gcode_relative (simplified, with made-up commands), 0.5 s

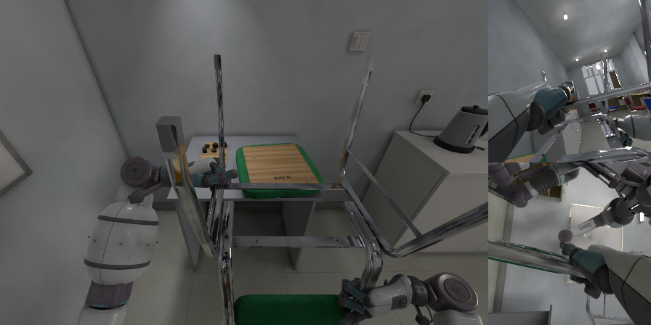R 508 -261 784, 63 69 -36, -60 72 33, 0, tips 85 118 98, 32 60 96, 7 51 70. L 619 29 1012, -21 -76 -61, -25 64 -72, 0, tips 71 -123 96, 32 -57 70, 7 -56 69. Base. Head 0 35. Camera 229 -1 1400, 81 0 -58, 0 -100 0

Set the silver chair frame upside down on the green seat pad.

T1 G91 G1 X0.8 Y1.0 Z-0.7 A0.3 B0.6 C0.3 S0.0
T2 G91 G1 X0.2 Y0.6 Z0.8 A0.5 B0.1 C0.6 S0.0
